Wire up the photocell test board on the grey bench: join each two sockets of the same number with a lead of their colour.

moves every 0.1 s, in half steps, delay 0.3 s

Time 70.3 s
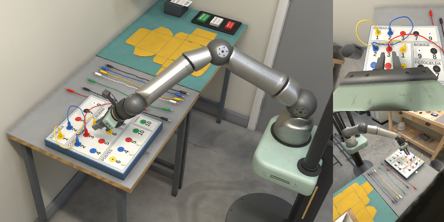C542 R449794549435572524534500594020e563719572

R560516587494474447500
R565520596495474443500
R566522600498474439500
R568520603502474438500
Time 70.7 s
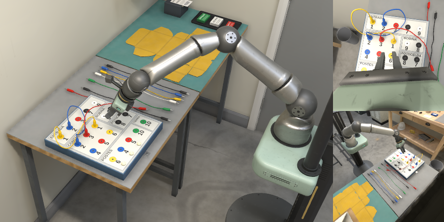C542 R461787557453587514522496597020e569714584

R570518603504474439500
R569518601507476442500
R560526587510480450500
R549534568510484461500
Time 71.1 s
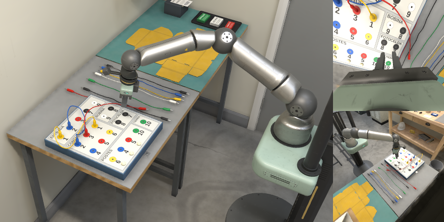C542 R476791578492599508500492600020e568723593

R533534539506490475500
R517526517502496489500
R506514506
R503508503501500497500
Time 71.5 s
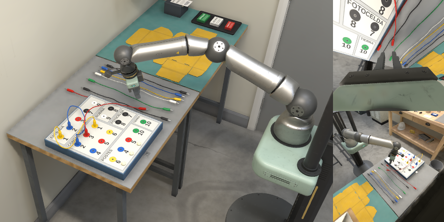C542 R489796597526595515482490598020e564733592

R501504502
hold
hold
hold
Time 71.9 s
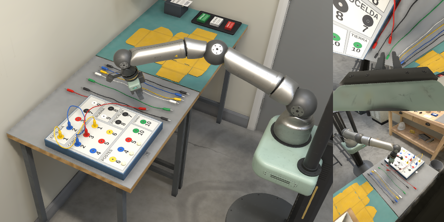C542 R491800599531593517479490597020e563735593

R501512502497504499500
R503524508495508498500
R501544515492514496500
R502560518490518495500
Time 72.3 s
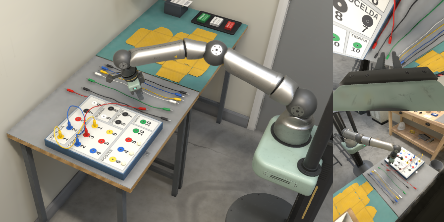C542 R491800599532593517479490597020e563736592

R502566518490518495500
R503560516492516496500
R505550509495510498500
R505540502
